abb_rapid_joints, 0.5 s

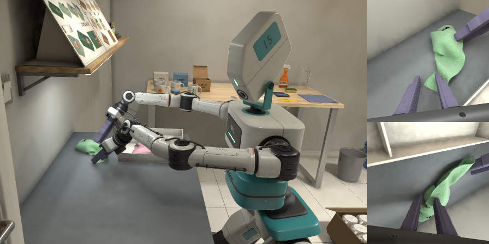R joints 85 50 -78 57 107 -60 -159, 700 -344 32, 53 42 -74, 17 80 57, 28. L joints 88 -10 -90 49 65 -49 33, 674 -183 18, 58 -41 -70, -57 -82 0, 36. Torso joints 194. Base. Camera 451 1064 632, -10 -94 -33, -99 9 5
T_ROB_R: MoveAbsJ [84.5,49.8,-77.9,56.8,107.2,-59.6,-159.2], vmax, fine, tool0;
T_ROB_R: g_MoveTo 28.1;
T_ROB_L: MoveAbsJ [87.7,-9.7,-89.7,49.2,65.4,-48.6,32.6], vmax, fine, tool0;
T_ROB_L: g_MoveTo 35.5;
Set_torso [193.8];
Set_base [0.0,0.0,0.0];

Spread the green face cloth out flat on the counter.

T_ROB_R: MoveAbsJ [84.8,49.4,-77.8,56.5,107.0,-59.8,-159.0], vmax, fine, tool0;
T_ROB_R: g_MoveTo 12.1;
T_ROB_L: MoveAbsJ [87.7,-10.5,-89.8,48.4,65.6,-48.9,32.2], vmax, fine, tool0;
T_ROB_L: g_MoveTo 12.0;
Set_base [-0.1,0.0,0.0];
